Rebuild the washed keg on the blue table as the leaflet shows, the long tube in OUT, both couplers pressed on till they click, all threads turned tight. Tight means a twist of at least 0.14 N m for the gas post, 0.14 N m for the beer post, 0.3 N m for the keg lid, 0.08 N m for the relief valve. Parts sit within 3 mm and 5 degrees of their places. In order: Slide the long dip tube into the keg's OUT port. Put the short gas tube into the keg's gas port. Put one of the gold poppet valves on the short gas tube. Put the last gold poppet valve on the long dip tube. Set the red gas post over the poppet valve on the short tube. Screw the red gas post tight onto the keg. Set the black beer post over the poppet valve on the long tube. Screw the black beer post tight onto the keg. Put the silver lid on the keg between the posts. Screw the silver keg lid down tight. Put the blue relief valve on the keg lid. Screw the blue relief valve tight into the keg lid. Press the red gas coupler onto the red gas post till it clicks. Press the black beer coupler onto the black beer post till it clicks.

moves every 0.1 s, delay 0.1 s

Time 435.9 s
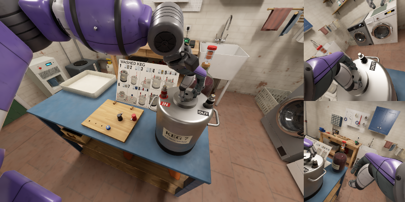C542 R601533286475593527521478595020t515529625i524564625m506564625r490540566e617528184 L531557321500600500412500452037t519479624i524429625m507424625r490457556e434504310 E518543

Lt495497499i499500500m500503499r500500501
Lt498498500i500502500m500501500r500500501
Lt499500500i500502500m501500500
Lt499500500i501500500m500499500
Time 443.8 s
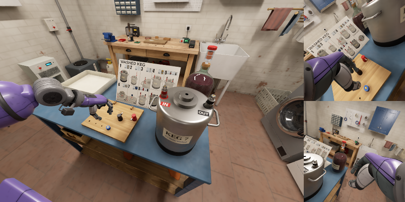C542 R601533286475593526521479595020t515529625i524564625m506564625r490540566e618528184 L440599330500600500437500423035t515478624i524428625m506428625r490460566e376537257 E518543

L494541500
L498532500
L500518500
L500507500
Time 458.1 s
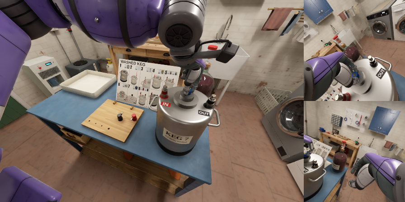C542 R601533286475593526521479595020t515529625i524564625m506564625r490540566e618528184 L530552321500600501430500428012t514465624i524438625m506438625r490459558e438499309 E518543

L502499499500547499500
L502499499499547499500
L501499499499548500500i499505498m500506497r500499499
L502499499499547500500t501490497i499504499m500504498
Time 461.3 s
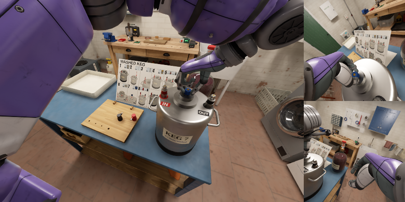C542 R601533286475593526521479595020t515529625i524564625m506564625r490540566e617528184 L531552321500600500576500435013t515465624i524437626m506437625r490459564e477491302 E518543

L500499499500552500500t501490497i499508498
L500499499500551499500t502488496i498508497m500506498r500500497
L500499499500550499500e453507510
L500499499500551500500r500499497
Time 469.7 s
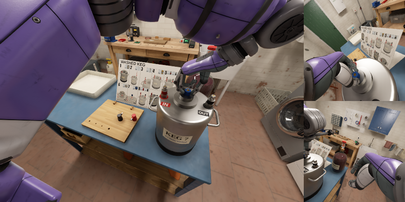C542 R601534286475593526521479595020t515529625i524564625m506564625r490540566e618528184 L531553322500600500590500457018t515467625i524435626m506434625r490460566e482494301 E518543

L499500499500548500500t501494498i499506499m500504499r500500498
L498500499500552499500t501489496i499509498m500506498r500500497
L499499500500552499500t501487495i499510497m500507498
L500499499500550499500m500505498r500500497
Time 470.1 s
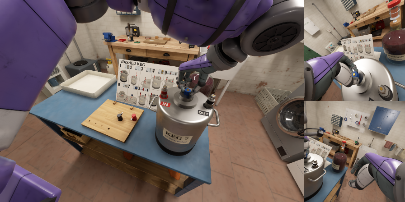C542 R601533286475593526521478595020t515529625i524564625m506564625r490540566e618528184 L531553321500600500546500411014t516465624i524436626m506436625r490460564e469490303 E518543

L500499499500549500500t500487495m500505498r500500497e454507509
L500499500500550500500
L500499500500551499500t501487496r500500497e453518508
L500499500500551499500
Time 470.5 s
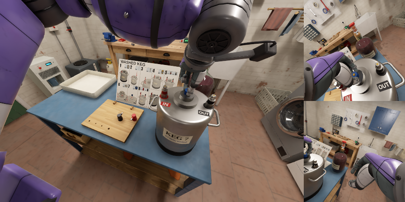C542 R601533286475593526521479595020t515529625i524564625m506564625r490540566e618528184 L531553321499600500473499404013t515464624i524438625m506436625r490460561e450493308 E518543

L501499500500549500500i498506498r500499497
L501499500500549500500
L501499500500548499500e484524505
L501499500500546499500r500499498
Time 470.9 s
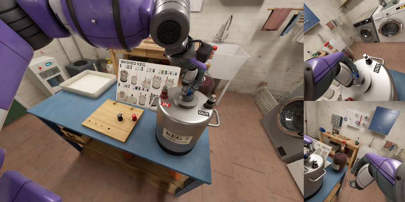C542 R601533286475593526521479595020t515529625i524564625m506564625r490540566e618528184 L530553321499600500414499449013t514465624i524438625m506436625r490459558e434505310 E518543

L502499500500548500500
L502499500500550500500
L502499499499542499500t500492497i500503499m500502499
L502499498499527499500t499499500i500501500m500499500r500500501
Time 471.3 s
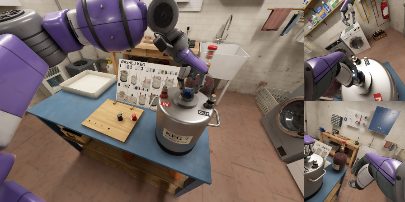C542 R601533286475593526521479595020t515529625i524564625m506564625r490540566e618528184 L530553322500600501403500524013t516466624i523438625m506438624r490458556e437518315 E518543

L502499498499514500500t499500500i500499500m500498500
Lt499501500i500498500m500497500
Lt499500499i500497500m500497500
L501500499t499501499i500496500m500497500
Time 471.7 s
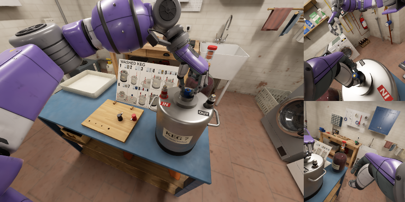C542 R601533286475593526521479595020t515529625i524564625m506564625r490540566e618528184 L530553322501600500409501542018t516469625i524437625m506436624r490458557e440520316 E518543

Li500499500m500499500
L500500499500499501500m500501500
L500500499500495501500m500502500
L500501500500484500500
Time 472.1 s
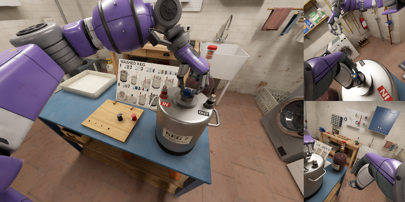C542 R601533286475593526521479595020t515529625i524564625m506564625r490540566e618528184 L531553322500600500409500540021t515471624i524435625m506434624r490458557e440519315 E518543

L500501500500466500500
L500500499500455500500e479475490
L500499498500452500500t500499500
L501499498500453500500
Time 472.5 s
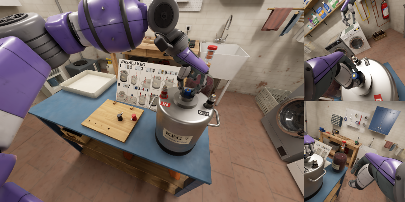C542 R601533286475593526521479595020t515529625i524564625m506564625r490540566e618528184 L531553322500600500400500499021t515470624i524435625m506435624r490458557e434513313 E518543

L501500499499452500500t500502500i500499500m500499500r500501504
L501500499499452499500
L501500500500451500500r500501503e529473494
L501500500500449500500
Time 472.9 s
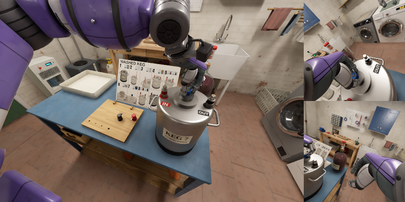C542 R601533286475593526521479595020t515529625i524564625m506564625r490540566e618528184 L531553321500600500432500427023t514472624i524434625m506434624r490459560e440499309 E518543

L501500500500448500500e545477492
L501500500500448500500m500501500
L501500500500448501500e550487490
L501500500499449501500r500500502
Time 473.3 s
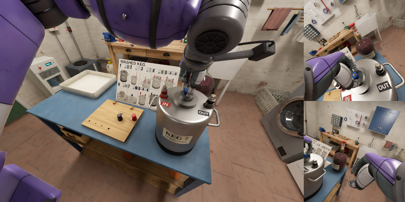C542 R601533286475593526521479595020t515529625i524564625m506564625r490540566e618528184 L531553321501600500502500400023t514472624i524434625m506434624r490459561e460491306 E518543

L501500500499449501500r500500503
L501501500499449500500t501497500i500502500m500502500r500500505e542503491
L501501500500449500500t501496500i500503500m500504500
L500500500500454501500i500504500e532505490
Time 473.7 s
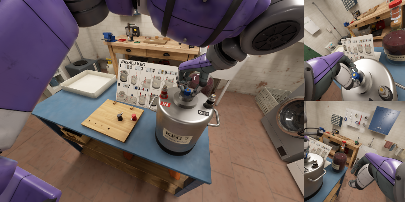C542 R601533286475593526521479595020t515529625i524564625m506564625r490540566e618528184 L531553322501600500563499423022t515471624i524435625m506435625r490459564e473492303 E518543

L500501499500473501500t500497500i500504500m500499500
L501500499500491500500t500497500i500498500m500498500
Lt500497500
L500500499500505500500t500497500
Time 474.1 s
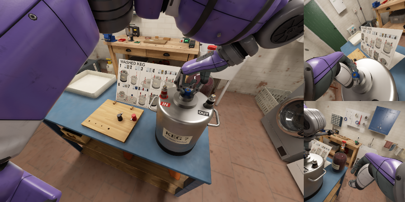C542 R601533286475593526521479595020t515529625i524564625m506564625r490540566e618528184 L531553322500600500590500457017t515467624i524436625m506434625r490459566e482493300 E518543

L500500499500524500500t500496500e487488498
L499500500500542500500t499500500
L499500500500550500500t500496498i499504499m500503499r500500499
L499500500500551499500t500491497i499506499m500506498r500500497
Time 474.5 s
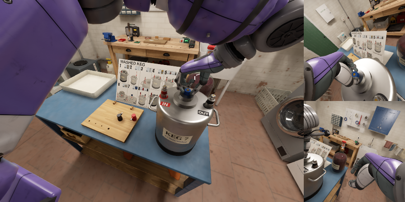C542 R601533286475593526521479595020t515529625i524564625m506564625r490540566e617528184 L531553321500600500564500423017t516465624i524434625m506434625r490459566e472489302 E518543

L499499499500550499500t500487496i499507499m500507498
L499499499500550500500i499505499r500500497
L500499500500550500500t500487496i499506498r500500497e452511511
L500499500500550499500m500507498
